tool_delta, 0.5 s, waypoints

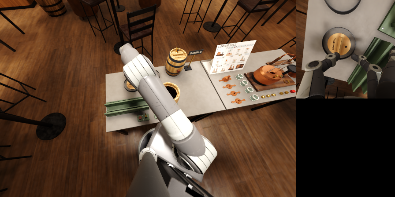R -140 756 570, 1 100 -1, 50 -2 -86, 33, tips 0 -29 176, 30 125 157, 0 27 178, -30 124 157. Base. Camera 917, 0 91 42, 100 0 0

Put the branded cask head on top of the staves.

R491463587502500521501t500500500i500500501m500501500r500499501 B500500500
